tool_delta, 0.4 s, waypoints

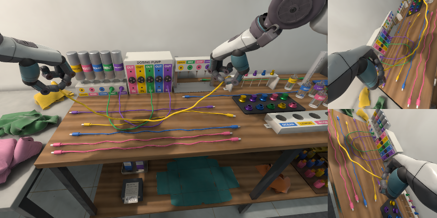R 204 238 446, 20 98 9, -65 6 75, 0, tips 24 48 134, 28 68 136, 9 55 89. L -323 236 399, -12 98 17, -57 8 -82, 0, tips 25 -50 134, 28 -67 136, 9 -56 78. Base. Head -5 38. Camera 1248, 0 62 79, 100 0 0

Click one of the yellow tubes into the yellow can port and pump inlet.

R549588481497497475500t500504498i500497498m500500500 L424510511508501523500t504475483i505524483m500500500 B500500500 E500500
